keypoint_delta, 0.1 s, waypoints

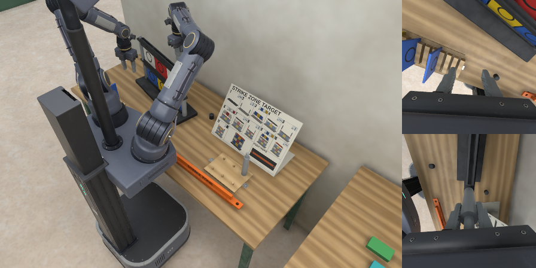R -100 812 1266, 1 100 0, 70 0 71, 27. L -392 956 1372, 1 100 0, 90 0 -44, 50. Base. Camera 1227, 0 73 68, 100 1 0

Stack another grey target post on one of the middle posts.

R500508500507501506493501493 L500500500500500500500500500 B500500500
